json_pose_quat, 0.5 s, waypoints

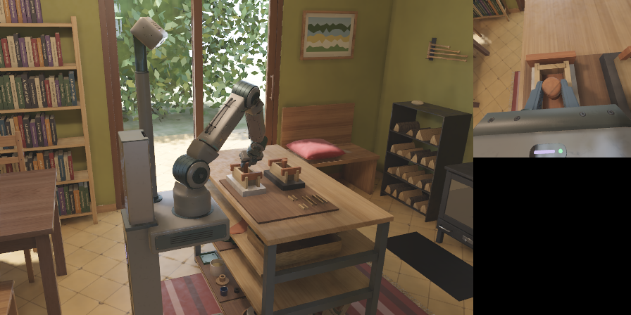R 443 432 137, -1 69 -73, 100 2 0, 30. Base. Camera -319 -1431 863, 34 88 -32, 94 -35 1
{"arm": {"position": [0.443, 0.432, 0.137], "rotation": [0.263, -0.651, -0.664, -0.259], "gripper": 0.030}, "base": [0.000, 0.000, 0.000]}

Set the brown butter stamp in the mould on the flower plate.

{"arm": {"position": [0.443, 0.432, 0.126], "rotation": [0.263, -0.650, -0.664, -0.259], "gripper": 0.021}}
